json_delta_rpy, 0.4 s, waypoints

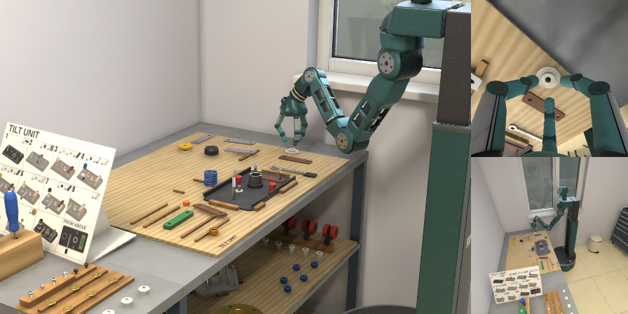R 502 -152 841, 0 0 -100, -98 -19 0, 39, tips 0 -28 152, 24 14 152, -24 14 152. Base. Camera -613 2077 1629, 49 -81 -33, -85 -52 0

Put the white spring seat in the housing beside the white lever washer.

{"arm": {"position": {"x": 1.4, "y": 1.9, "z": -29.2}, "rotation": {"roll": 0.0, "pitch": 0.1, "yaw": 0.0}, "index": {"index_x": 0.1, "index_y": 0.5, "index_z": 0.1}, "middle": {"middle_x": -0.1, "middle_y": 0.5, "middle_z": 0.1}}}
